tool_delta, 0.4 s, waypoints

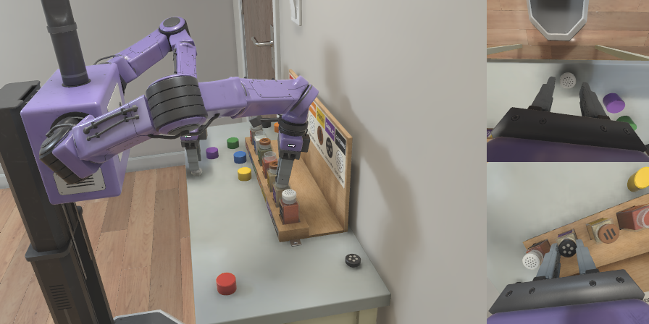R 60 548 938, -19 98 1, 3 0 100, 32. L -190 615 1165, 0 100 0, 3 0 100, 47. Base. Camera 660, -3 47 88, 100 7 0

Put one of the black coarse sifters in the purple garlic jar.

R499499505500500500490 L500500500 B500500500
